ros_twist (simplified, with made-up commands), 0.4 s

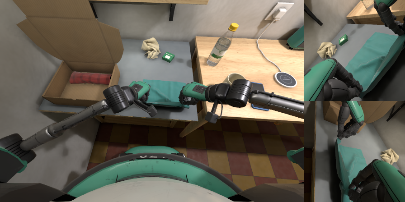R 361 -145 76, 5 5 -100, 64 76 7, 0, tips 15 43 121, 18 55 126, 5 41 122, -13 47 121, -28 49 109. L 380 35 73, 7 -3 -100, -90 43 -7, 0, tips 13 -43 125, 23 -47 125, 5 -51 126, -13 -47 122, -28 -49 110. Base. Head 0 55. Camera 128 0 543, 46 0 -89, 0 -100 0

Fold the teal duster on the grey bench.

right_twist: {linear: {x: 0.051, y: -0.001, z: 0.036}, angular: {x: -0.01, y: 0.00, z: 0.01}}
right_gripper: {position: 0.000}
right_thumb: {thumb_x: 0.000, thumb_y: 0.000, thumb_z: 0.000}
right_index: {index_x: 0.000, index_y: 0.000, index_z: 0.000}
right_middle: {middle_x: 0.000, middle_y: 0.000, middle_z: 0.000}
right_ring: {ring_x: 0.000, ring_y: 0.000, ring_z: 0.000}
right_little: {little_x: 0.000, little_y: 0.000, little_z: 0.000}
left_twist: {linear: {x: 0.053, y: 0.000, z: 0.038}, angular: {x: 0.00, y: 0.00, z: 0.00}}
left_gripper: {position: 0.000}
left_thumb: {thumb_x: 0.000, thumb_y: 0.000, thumb_z: 0.000}
left_index: {index_x: 0.000, index_y: 0.000, index_z: 0.000}
left_middle: {middle_x: 0.000, middle_y: 0.000, middle_z: 0.000}
left_ring: {ring_x: 0.000, ring_y: 0.000, ring_z: 0.000}
left_little: {little_x: 0.000, little_y: 0.000, little_z: 0.000}
cmd_vel: {linear: {x: 0.000, y: 0.000}, angular: {z: 0.000}}
head: {pan: 0.00, tilt: 0.00}
